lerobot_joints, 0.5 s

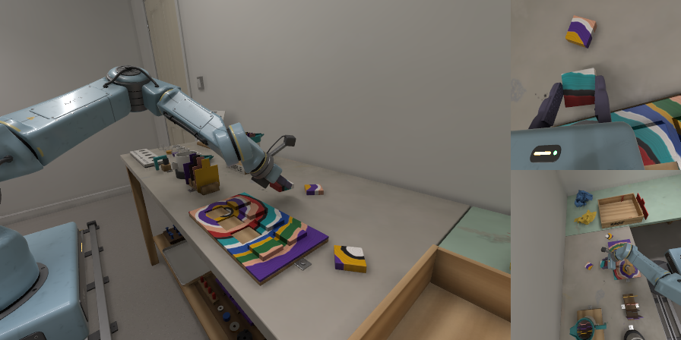R joints -38 68 -70 116 116 62 71, 656 -76 64, 73 -10 -68, -16 -99 -2, 49. Torso joints 483. Camera 252 -495 302, 56 77 -32, 79 -60 -6
{"j1.pos": -38.2, "j2.pos": 68.5, "j3.pos": -69.9, "j4.pos": 115.6, "j5.pos": 116.2, "j6.pos": 61.7, "j7.pos": 71.4, "grip.pos": 68, "t1.pos": 483.4}

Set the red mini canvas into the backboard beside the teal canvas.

{"j1.pos": -45.2, "j2.pos": 67.8, "j3.pos": -71.8, "j4.pos": 123.7, "j5.pos": 120.6, "j6.pos": 45.1, "j7.pos": 92.7, "grip.pos": 60, "t1.pos": 484.4}
